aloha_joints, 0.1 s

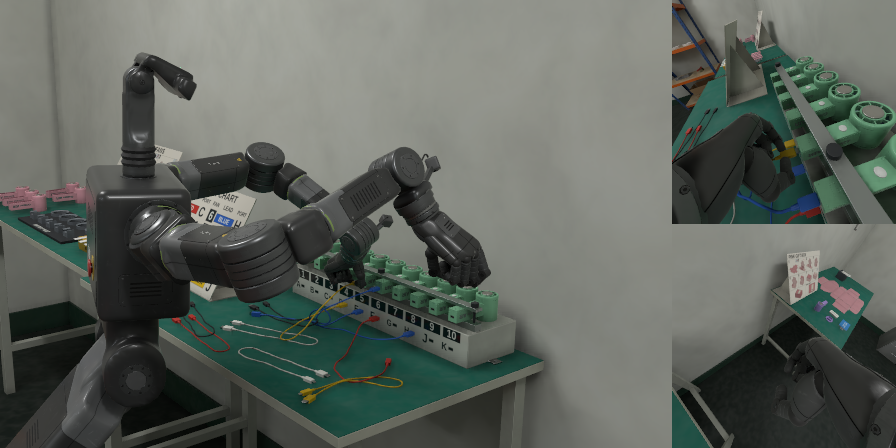R joints 129 76 -107 105 -104 86 -98, 473 -430 323, 14 25 -96, 65 -75 -10, 11, tips 17 29 106, 17 66 108, 6 43 74, -10 40 65, -21 39 60. L joints 98 21 -119 81 -106 101 -1, 545 240 101, 35 18 -92, 37 -93 -4, 2, tips 18 -34 106, 18 -58 108, 7 -45 65, -10 -42 58, -22 -41 53. Torso joints 295. Base. Camera -180 -1666 776, 32 91 -25, 94 -33 1
[1.712, 0.363, -2.076, 1.413, -1.849, 1.768, -0.021, 0.02, 0.018, -0.034, 0.106, 0.018, -0.058, 0.108, 0.007, -0.045, 0.065, -0.010, -0.042, 0.058, -0.022, -0.041, 0.053, 2.259, 1.319, -1.869, 1.834, -1.822, 1.497, -1.707, 0.11, 0.017, 0.029, 0.106, 0.017, 0.066, 0.108, 0.006, 0.043, 0.074, -0.010, 0.040, 0.065, -0.021, 0.039, 0.060, 0.295, 0.000, 0.000, 0.000]

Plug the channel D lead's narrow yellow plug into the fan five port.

[1.712, 0.362, -2.076, 1.409, -1.849, 1.767, -0.023, 0.00, 0.020, -0.048, 0.099, 0.021, -0.045, 0.100, 0.007, -0.045, 0.064, -0.010, -0.042, 0.058, -0.022, -0.041, 0.052, 2.259, 1.319, -1.869, 1.834, -1.822, 1.497, -1.707, 0.11, 0.017, 0.029, 0.106, 0.017, 0.065, 0.108, 0.006, 0.044, 0.074, -0.010, 0.040, 0.065, -0.021, 0.039, 0.060, 0.295, 0.000, 0.000, 0.000]
